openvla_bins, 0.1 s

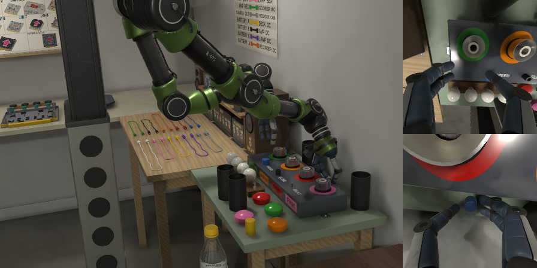R 435 149 1726, 17 92 35, -48 -23 85, 35, tips 0 -27 145, 12 26 146, -12 26 147. L 249 17 1850, 6 95 30, 24 28 -93, 57, tips 0 37 146, 12 -36 146, -12 -36 147. Base. Camera 713, -6 -95 -30

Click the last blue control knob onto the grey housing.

128 128 128 128 128 128 71 128 128 128 128 128 128 128 128 128 128 128 128 128 128 128 116 128 128 128 128 128 128 128 128 128 128 128 128
